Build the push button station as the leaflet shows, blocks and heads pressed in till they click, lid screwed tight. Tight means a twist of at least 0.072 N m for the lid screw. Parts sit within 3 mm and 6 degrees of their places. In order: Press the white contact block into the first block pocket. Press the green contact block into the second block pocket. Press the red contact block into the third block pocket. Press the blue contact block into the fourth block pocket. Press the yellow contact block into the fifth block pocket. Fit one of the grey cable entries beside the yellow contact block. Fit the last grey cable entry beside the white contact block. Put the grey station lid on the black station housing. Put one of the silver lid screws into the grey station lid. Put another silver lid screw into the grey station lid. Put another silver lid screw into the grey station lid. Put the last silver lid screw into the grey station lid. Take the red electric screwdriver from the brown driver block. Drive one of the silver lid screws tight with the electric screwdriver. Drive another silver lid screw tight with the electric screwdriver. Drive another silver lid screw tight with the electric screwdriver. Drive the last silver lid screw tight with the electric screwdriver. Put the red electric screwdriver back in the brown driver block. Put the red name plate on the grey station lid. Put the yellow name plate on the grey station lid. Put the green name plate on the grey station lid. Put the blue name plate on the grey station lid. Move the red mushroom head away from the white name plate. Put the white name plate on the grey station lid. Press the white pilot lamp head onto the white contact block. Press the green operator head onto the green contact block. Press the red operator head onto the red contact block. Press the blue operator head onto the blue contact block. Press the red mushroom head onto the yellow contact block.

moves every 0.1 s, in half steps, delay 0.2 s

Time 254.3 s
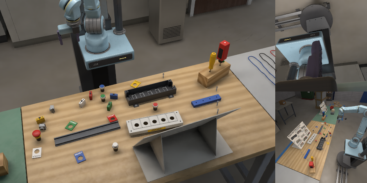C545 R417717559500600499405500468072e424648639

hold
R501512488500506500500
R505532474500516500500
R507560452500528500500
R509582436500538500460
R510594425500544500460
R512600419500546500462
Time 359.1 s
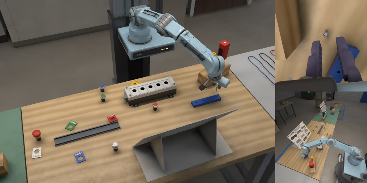C545 R597782543522594526576500435022e531713587

R502510497
R501504498500500500478
hold
hold
hold
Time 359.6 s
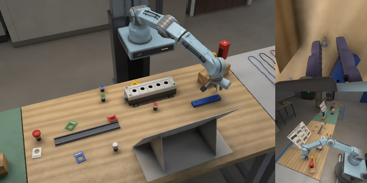C545 R599784543522594526576500435017e532715586

hold
hold
R500496500
R500474500
R494446501
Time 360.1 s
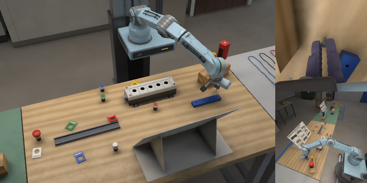C545 R599784543522594526576500435008e532715586

R476416505500504500500
R454398507500506500500
R422410513500510500500
R395438518502512501500
R379468520502514501500
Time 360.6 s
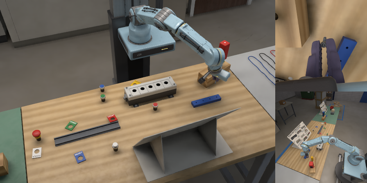C545 R591765544524594524574499432008e522698591

R372488523500516500500
R369498523500516500500
R370498521500516500500
R385500518502514501500
R398504518502512501500
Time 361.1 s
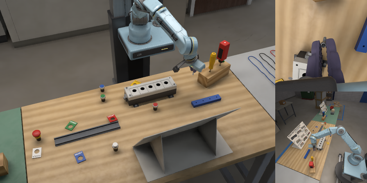C545 R561758549526594521564499423008e501682599

R422514513500508500500
R446524509500506500500
R469532504
R489532501
R497520500
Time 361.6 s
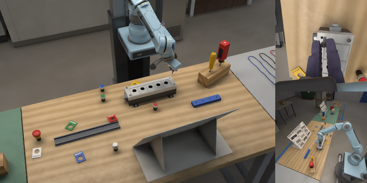C545 R536762554528594519556500417008e485675606

R500508500500502500500
R500502500
hold
hold
hold
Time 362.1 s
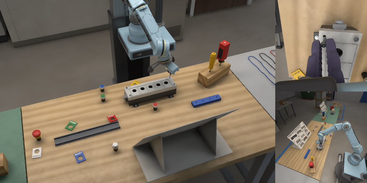C545 R535766554528594519555500416008e485676604

R494504498
R488506499
R494508501
R505508504
R509508505
R506506502
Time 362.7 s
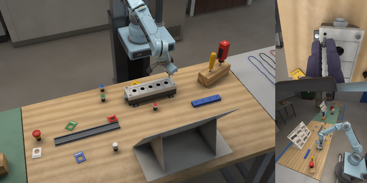C545 R534767554529594519555500416008e484677604

R503506500
R501508498
hold
hold
hold
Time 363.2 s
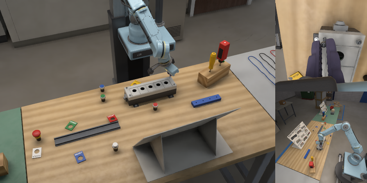C545 R535769554528594519555500416008e485677603

R500512500502500501500
R500522500504500501500
R498524499504500501500
R498518499503500502500
R500512500
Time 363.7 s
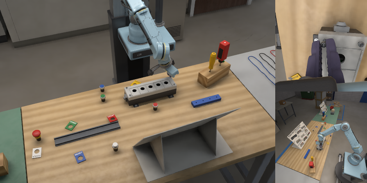C545 R535772554528594521555502416008e485680601

R501504498502500501514
R500500500500500500505
hold
hold
hold
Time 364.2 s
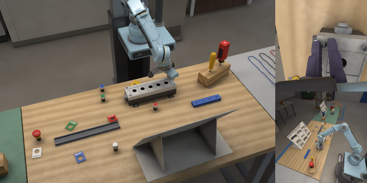C545 R535774554527594522555503417013e485681600

R498496499
R497490500
R500472500
R502448501500500500540
R503418502502502501540
R508394503502504501540
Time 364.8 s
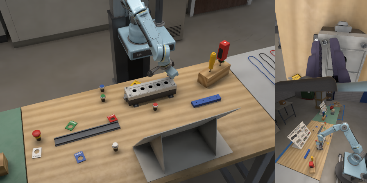C545 R535770554527594522555503417013e485678603

R518384509504508505537
R531384516505516509500
R551392526506526515500
R566406536507534520500
R583424543509542525500
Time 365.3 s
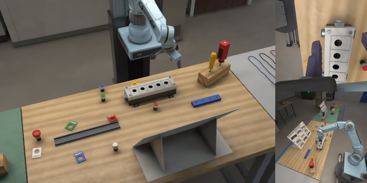C545 R540740557524595522546508412060e492666615

R593444549509548527500
R598464553507552530500
R604480555504556531500
R607490557501558531500
R607498557501558531500
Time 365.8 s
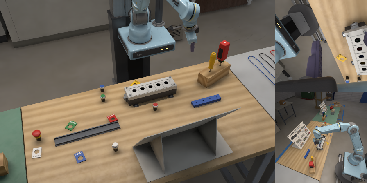C545 R564724570510597521500521402060e511663623

R609502558500558530500
R606502556497558530500
R598500553495554529500
R589502545495546526500
R570510536495536519500
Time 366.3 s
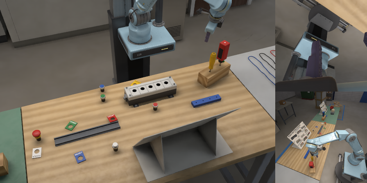C545 R594723585492598520444512418060e535670625

R551520526495528514500
R527526514497516508500
R512526507500506503500
R502518501
R500510500500500500500
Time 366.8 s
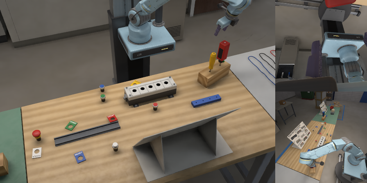C545 R608728593484597519423500436060e548677626

hold
hold
hold
hold
R510508480500502500500
R518520461498504499500
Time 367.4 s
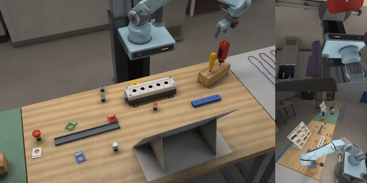C545 R608730593483597520423500436060e548677626

R518538456
R513548467500502500500
R506560482
R499564492
R494552495
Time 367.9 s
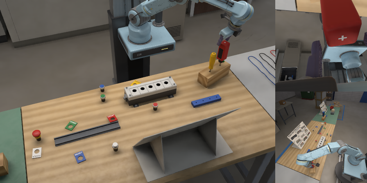C545 R612740584484597520422500438060e553686620

R492534494498502499460
R495516496498500499460
R498502499500500500460
R500500500500500500460
R500500500500500500460
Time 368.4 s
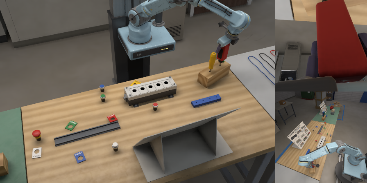C545 R611748583484597520422500438042e552686618

R500500500500500500490
R500496500500500500490
R500474500500500500490
R500444500
R499414502
